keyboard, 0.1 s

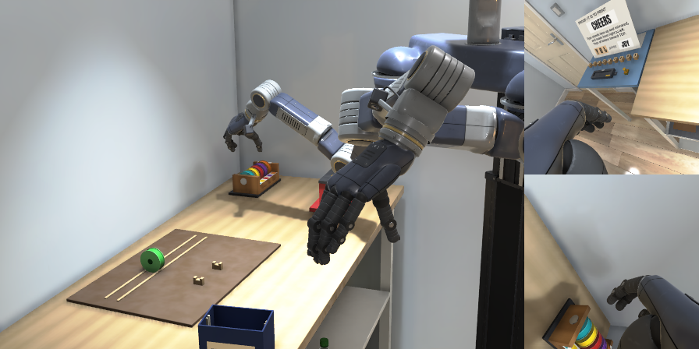R -64 502 2010, 21 84 50, -92 0 40, 71, tips 15 4 124, 24 90 126, 6 90 125, -10 40 66, -22 39 60. L 112 343 842, 0 100 0, 92 0 39, 96, tips 15 12 123, 21 -106 124, 4 -106 125, -13 -107 122, -28 -104 102. Base. Camera 682, -1 28 96, 100 3 0

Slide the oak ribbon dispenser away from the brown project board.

esc
